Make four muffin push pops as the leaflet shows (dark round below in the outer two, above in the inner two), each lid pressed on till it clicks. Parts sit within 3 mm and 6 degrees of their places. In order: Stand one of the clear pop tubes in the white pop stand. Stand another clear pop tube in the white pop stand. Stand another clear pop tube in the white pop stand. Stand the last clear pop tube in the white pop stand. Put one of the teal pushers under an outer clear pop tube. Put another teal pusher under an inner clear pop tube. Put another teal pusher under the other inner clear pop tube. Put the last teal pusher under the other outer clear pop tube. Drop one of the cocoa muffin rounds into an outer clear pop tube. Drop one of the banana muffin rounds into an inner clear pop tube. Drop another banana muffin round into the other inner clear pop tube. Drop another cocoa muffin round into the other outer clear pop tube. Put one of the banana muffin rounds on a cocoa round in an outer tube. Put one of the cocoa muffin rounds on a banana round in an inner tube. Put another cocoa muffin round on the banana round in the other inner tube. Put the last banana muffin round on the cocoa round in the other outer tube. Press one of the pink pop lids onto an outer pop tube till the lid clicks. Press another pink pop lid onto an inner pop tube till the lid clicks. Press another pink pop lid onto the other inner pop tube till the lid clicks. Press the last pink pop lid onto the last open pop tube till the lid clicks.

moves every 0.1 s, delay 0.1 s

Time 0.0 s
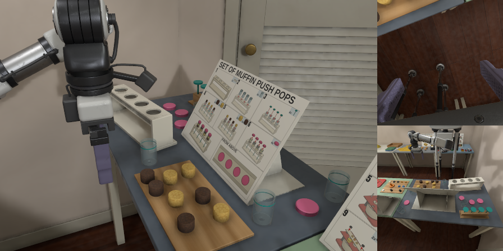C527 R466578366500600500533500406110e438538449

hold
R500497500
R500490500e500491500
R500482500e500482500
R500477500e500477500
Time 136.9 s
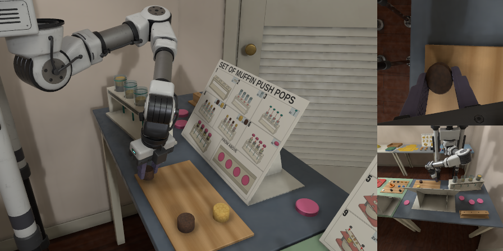C527 R474631434480595524576500565033e476541503

R500454518500501500497
R500456525500501500500e461486525
R500460532e456500530
R499464538500501501500e451499528
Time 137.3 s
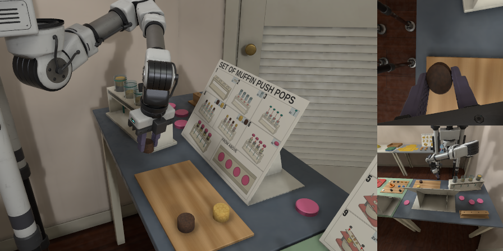C527 R474614440481595524577500564032e462530511

R498469541501502501500e448492524
R496472544e445493520
R495476546501501500500e440490517
R494479548500501500500e439491511
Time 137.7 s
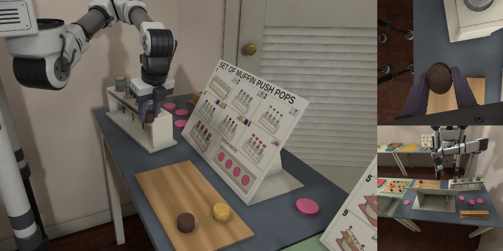C527 R473598458480595524578500562031e440529522

R491482548
R489484548501501500500
R488487549
R486489549501501500500e446503498
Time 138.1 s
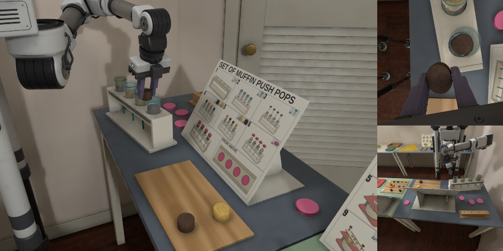C527 R469589479481595524579500561031e414528526

R483492548e448502494
R481494548501501500500e449495488
R480497548500502500500e453492483
R479499547e456499485
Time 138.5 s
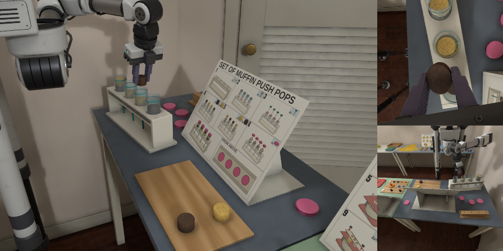C527 R462586500481595525580500560031e391528523

R477502546501501500500
R476506543501501500500
R480511534
R486514523
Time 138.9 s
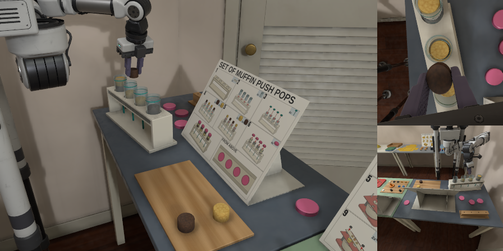C527 R453586518482595525581500559031e373531517

R493510512
hold
R500500499500501500500
hold
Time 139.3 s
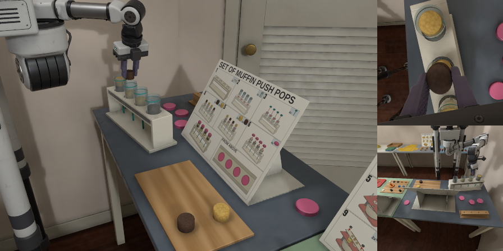C527 R448591526482595525581500559031e368534516

hold
R500504500
R500509500
R500511500
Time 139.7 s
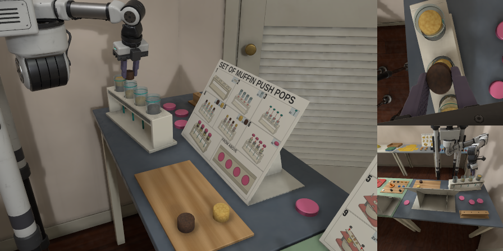C527 R448591526482595525582500558031e368534516

R500510500500500500503
R500506500
hold
hold
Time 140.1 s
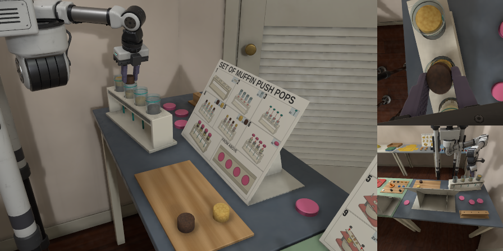C527 R448595526482595525581500558034e368536516

R500500500500500500503
hold
hold
hold
R500500500500500500504
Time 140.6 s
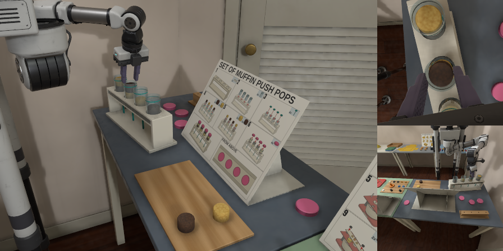C527 R448595526482595525581500558037e368536516

hold
hold
hold
R500500500500500500511
hold
